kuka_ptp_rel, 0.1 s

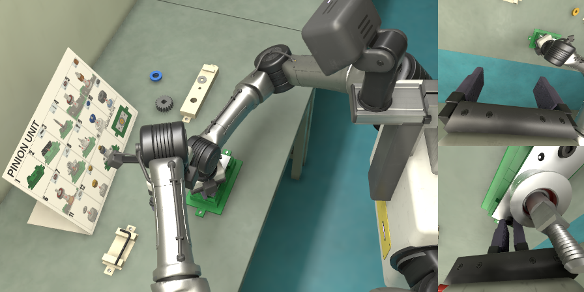R joints 51 39 -69 106 60 -93 -55, 470 -174 70, 0 0 -100, -90 -44 0, 12. L joints 98 19 -78 97 98 -99 -117, 492 6 399, 4 -8 -100, -29 -96 6, 94. Torso joints 452. Base. Camera 320 497 1285, 9 -55 -83, -100 -6 -6

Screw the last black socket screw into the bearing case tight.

R: PTP_REL {A1 -1.16, A2 -0.86, A3 2.04, A4 -0.84, A5 -0.88, A6 -1.27, A7 11.00}
R: GRIP(0.0)
